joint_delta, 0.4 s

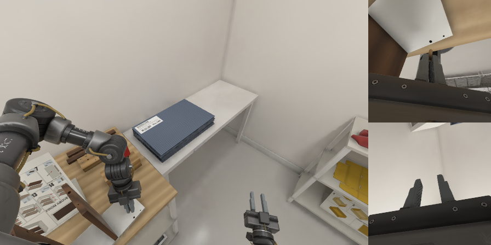R joints 0 28 -65 95 65 -2 23, 470 -225 103, 100 1 0, -1 100 0, 32. L joints 81 44 -124 117 -55 -5 1, 312 282 91, -30 -13 -95, 40 -92 0, 6. Torso joints 931. Base. Head 12 42. Camera 132 18 774, 73 16 -67, 21 -98 0

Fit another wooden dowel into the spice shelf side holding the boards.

R500501500503500499499500 L460480523470477497435494 T499 B500500500 E499500
